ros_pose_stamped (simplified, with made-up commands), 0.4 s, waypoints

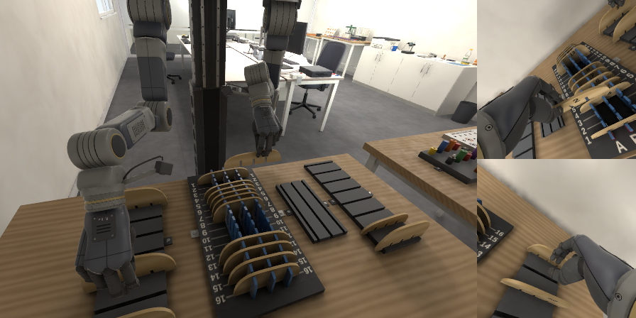R 631 -317 101, 5 0 -100, 100 -3 5, 14, tips 15 32 124, 24 62 126, 6 62 125, -10 41 66, -21 39 59. L 375 53 151, 7 0 -100, -100 3 -7, 1, tips 15 -38 124, 24 -53 125, 6 -54 125, -10 -42 56, -22 -42 51. Base. Camera 877 -217 517, -76 30 -58, 33 94 6
right_pose: {position: {x: 0.6307, y: -0.3166, z: 0.1014}, orientation: {x: 0.717, y: 0.697, z: 0.020, w: 0.016}}
right_gripper: {position: 0.0141}
right_thumb: {thumb_x: 0.0152, thumb_y: 0.0324, thumb_z: 0.1243}
right_index: {index_x: 0.0242, index_y: 0.0615, index_z: 0.1256}
right_middle: {middle_x: 0.0064, middle_y: 0.0615, middle_z: 0.1254}
right_ring: {ring_x: -0.0102, ring_y: 0.0406, ring_z: 0.0659}
right_little: {little_x: -0.0212, little_y: 0.0390, little_z: 0.0593}
left_pose: {position: {x: 0.3746, y: 0.0527, z: 0.1511}, orientation: {x: -0.695, y: 0.718, z: -0.023, w: 0.024}}
left_gripper: {position: 0.0008}
left_thumb: {thumb_x: 0.0145, thumb_y: -0.0380, thumb_z: 0.1242}
left_index: {index_x: 0.0238, index_y: -0.0533, index_z: 0.1254}
left_middle: {middle_x: 0.0061, middle_y: -0.0544, middle_z: 0.1248}
left_ring: {ring_x: -0.0104, ring_y: -0.0420, ring_z: 0.0560}
left_little: {little_x: -0.0219, little_y: -0.0416, little_z: 0.0510}
base: {forward: 0.0000, left: 0.0000, turn_left: 0.000}

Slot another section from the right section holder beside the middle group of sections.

right_pose: {position: {x: 0.6604, y: -0.3526, z: 0.0961}, orientation: {x: 0.717, y: 0.696, z: 0.021, w: 0.018}}
right_thumb: {thumb_x: 0.0151, thumb_y: 0.0325, thumb_z: 0.1243}
right_index: {index_x: 0.0242, index_y: 0.0616, index_z: 0.1256}
right_middle: {middle_x: 0.0064, middle_y: 0.0619, middle_z: 0.1254}
right_ring: {ring_x: -0.0102, ring_y: 0.0406, ring_z: 0.0656}
right_little: {little_x: -0.0216, little_y: 0.0391, little_z: 0.0588}
left_pose: {position: {x: 0.3382, y: -0.0161, z: 0.1210}, orientation: {x: -0.695, y: 0.718, z: -0.023, w: 0.021}}
left_gripper: {position: 0.0000}
left_thumb: {thumb_x: 0.0170, thumb_y: -0.0553, thumb_z: 0.1176}
left_index: {index_x: 0.0216, index_y: -0.0437, index_z: 0.1215}
left_middle: {middle_x: 0.0057, middle_y: -0.0478, middle_z: 0.1215}
left_ring: {ring_x: -0.0102, ring_y: -0.0419, ring_z: 0.0560}
left_little: {little_x: -0.0213, little_y: -0.0412, little_z: 0.0518}
